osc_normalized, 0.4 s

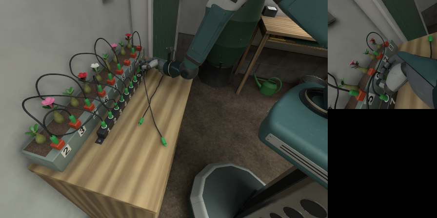R 669 239 928, 55 82 -17, 77 -58 -27, 0, tips 18 39 107, 20 50 107, 6 45 63. Base. Camera 112 580 1335, 50 -47 -72, -64 -77 6

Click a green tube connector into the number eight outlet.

[0.015, 0.019, -0.028, -0.160, 0.135, 0.039, 1.00, 0.000, 0.000, 0.000, 0.000, 0.000, 0.000, 0.000, 0.000, 0.000, 0.000, 0.000, 0.000]
